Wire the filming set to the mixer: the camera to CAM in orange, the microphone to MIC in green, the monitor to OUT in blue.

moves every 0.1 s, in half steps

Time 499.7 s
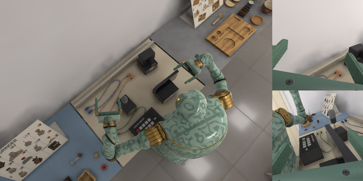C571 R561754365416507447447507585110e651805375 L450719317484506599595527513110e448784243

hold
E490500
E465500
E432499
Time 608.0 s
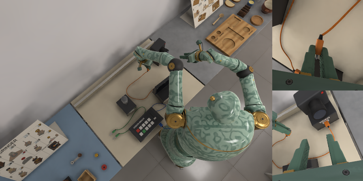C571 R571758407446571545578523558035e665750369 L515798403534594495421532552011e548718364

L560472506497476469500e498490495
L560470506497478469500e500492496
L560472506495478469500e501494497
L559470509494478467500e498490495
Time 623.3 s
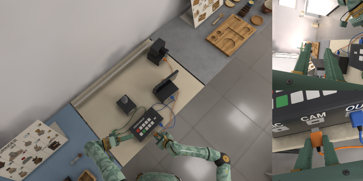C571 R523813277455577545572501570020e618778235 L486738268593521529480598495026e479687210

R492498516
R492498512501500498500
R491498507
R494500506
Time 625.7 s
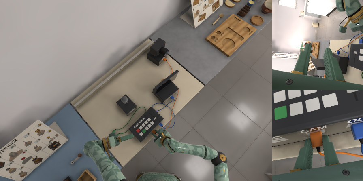C571 R520813281456577545572500569020e614777236 L486738268593521529480598495026e479687210

R501498498500500500515
R501496498500500500513
R504490495
R510480489
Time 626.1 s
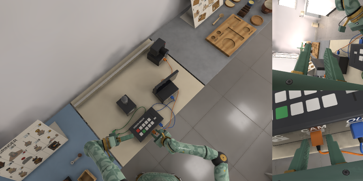C571 R521812280456577545572500569033e614777236 L486738268593521529480598495026e479687210

R523458476
R531446466
R521464476
R507488492
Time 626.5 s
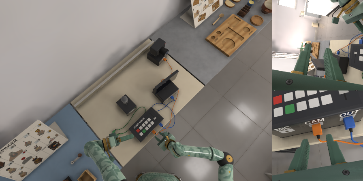C571 R526804275456577546572500569033e620772236 L486738268593521529480598495026e479687210

hold
hold
hold
L495498502504498501500
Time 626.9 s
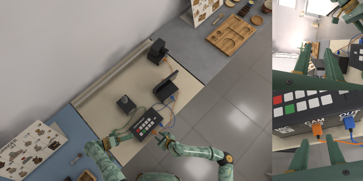C571 R526804275456577545572500569033e620772236 L486738268593521529480598495026e479687210

L481496512510496508500
L462494523520494516500e489502502
L441492534532490524500e480502502
L420490541541486534500e480502503
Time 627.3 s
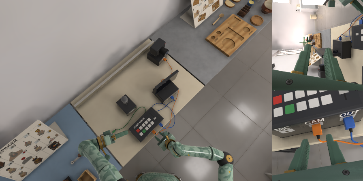C571 R526804275456577545572500569033e620772236 L478737273589526537469595508026e476688211

L400486547546484544500e478504507
L380482551551482554500e474506508
L362478549553482566500e472508507
L347472541552484576500e470508506
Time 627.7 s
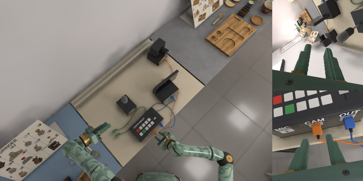C571 R526804275456577545572500569033e620772236 L448733285566542562428560536026e470689212

L338466532548488585500e470510506
L331460521543490594500e472510507
L333454511533490599500e474510508
L341448499524494600500e475510504
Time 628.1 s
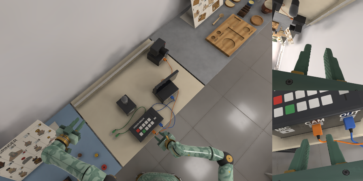C571 R526804275456577545572500569033e620771236 L416725288532555577408497540026e463691213

L353444490516496597500e475510504
L367442485510498591500e480508503
L386444481503498582500e483508505
L409448481498498571500e488508504
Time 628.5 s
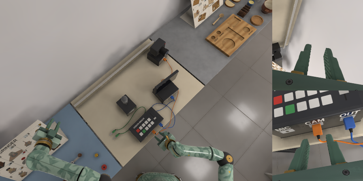C571 R526804275456577545572500569033e620771236 L384712285490557581436434539026e456694214

L431456484494498557500e492506504
L452468487496498541500e495504502
L472480490498498525500
hold
